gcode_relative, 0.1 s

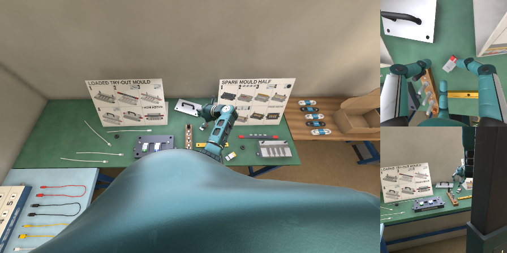R 511 -206 87, 22 14 -96, -80 -54 -26, 58, tips 0 -37 152, 33 19 152, -32 18 153. Base. Camera 92 -16 860, 45 -11 -89, -24 -97 0

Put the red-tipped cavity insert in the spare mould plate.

G91 G1 X0.1 Y-1.0 Z-6.1 A0.1 B0.4 C-0.5 S58.3
